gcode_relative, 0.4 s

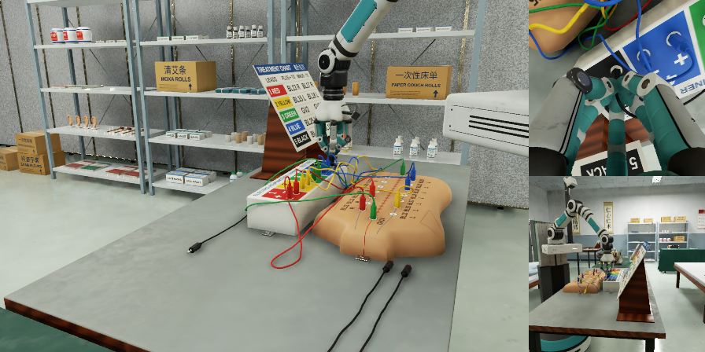R 631 190 126, 0 0 -100, 66 75 0, 0, tips 0 -9 143, 9 -3 145, 5 4 145, -3 4 144, -6 -4 145. Base. Camera -458 756 395, 91 -30 -27, -32 -95 -1

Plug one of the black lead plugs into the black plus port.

G91 G1 X-0.3 Y-0.1 Z-7.0 A0.0 B0.0 C0.0 S28.2
M100 (thumb) 0.0 -1.7 1.9
M100 (index) 2.1 -0.3 2.7
M100 (middle) 1.0 1.6 2.3
M100 (ring) -0.9 1.5 2.5
M100 (little) -1.6 -0.8 2.3
